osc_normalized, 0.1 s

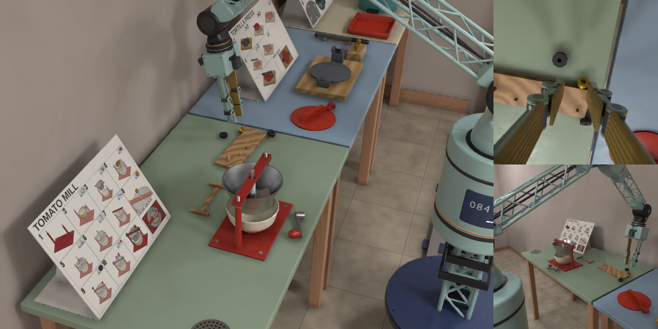R -23 -862 86, 3 22 -98, -100 4 -2, 40. Base. Camera 1757 -106 1270, -75 -30 -59, -37 93 0

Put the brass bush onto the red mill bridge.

[-0.023, -0.014, -0.013, 0.006, 0.002, -0.022, 0.55, 0.000, 0.000, 0.000]
